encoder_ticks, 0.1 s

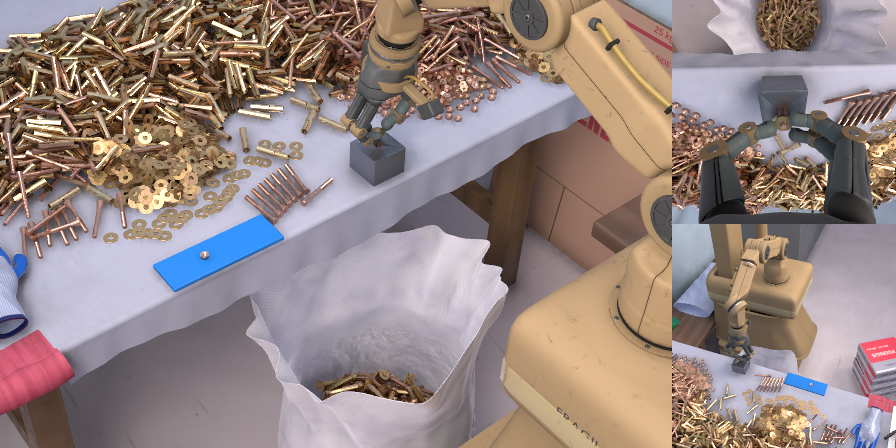R joints 88 55 63 -16 64 -108, 80 -436 57, 2 -14 -99, 100 4 2, 10, tips 0 -14 108, 10 11 109, -10 10 110. Torso joints 103. Camera 783 389 905, -45 -58 -68, -80 60 1
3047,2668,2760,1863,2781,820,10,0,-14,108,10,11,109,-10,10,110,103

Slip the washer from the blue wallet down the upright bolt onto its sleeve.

3046,2725,2655,1824,2890,788,0,0,-12,106,10,8,108,-10,7,108,103
